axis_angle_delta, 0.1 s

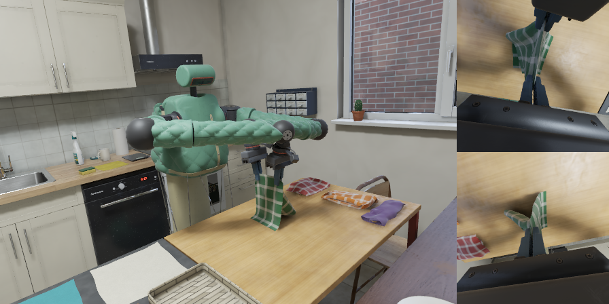R 750 -83 313, -18 0 -98, 0 -100 0, 4. L 648 -88 314, 18 1 -98, 0 -100 -1, 5. Base. Camera 1498 -898 707, -77 60 -23, 63 78 -8

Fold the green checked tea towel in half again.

right position: 0.1 -0.3 2.8; rotation: -0.55 0.83 -0.09 0.1; gripper: 0.6
left position: 0.0 -0.2 2.8; rotation: 0.43 0.90 -0.04 0.1; gripper: 0.6
base: 0.0 0.0 0.0
